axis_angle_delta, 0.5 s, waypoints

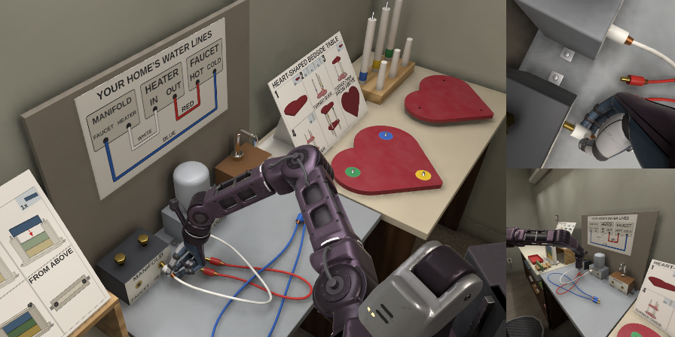R 369 -513 45, 73 35 -58, -50 -30 -81, 10, tips 11 27 104, 21 51 106, 5 50 105, -8 36 47, -18 35 43. Base. Camera 300 303 1056, -12 -75 -65, -99 15 0

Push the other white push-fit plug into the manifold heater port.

position: 0.3 -0.3 0.1; rotation: 0.06 -0.20 -0.98 0.6; gripper: 0.0; thumb: 0.7 2.2 -0.9; index: -0.3 -1.3 -0.5; middle: -0.1 -1.0 -0.5; ring: 0.0 0.0 0.0; little: 0.1 -0.1 0.1
base: 0.0 0.0 0.0
